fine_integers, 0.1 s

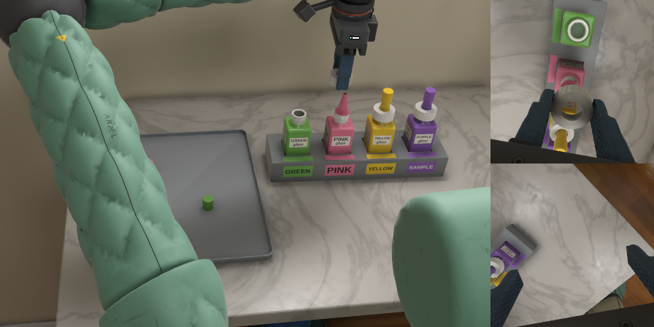R 760 -238 281, 0 0 -100, -34 -94 0, 110. L 752 117 206, 0 1 -100, 99 12 0, 39. Camera -261 214 829, 77 5 -64, 10 -99 4
75998,-23804,28100,30914,-5471,3,11000,75185,11740,20565,-20799,-23474,-33,3905

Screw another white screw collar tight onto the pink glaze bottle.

76008,-23748,28099,30897,-5479,16,11000,75311,10385,19619,-20065,-24085,-32,3315
